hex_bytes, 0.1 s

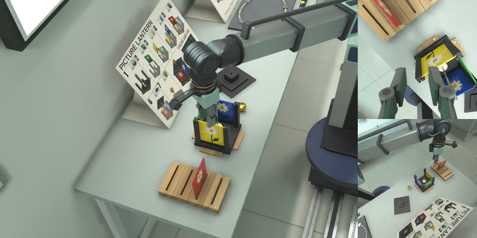R -24 957 808, 0 100 0, -54 0 84, 30. Camera 1186, -8 76 64, 99 11 0

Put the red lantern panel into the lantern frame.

8AA79684A7FE7FD722B00
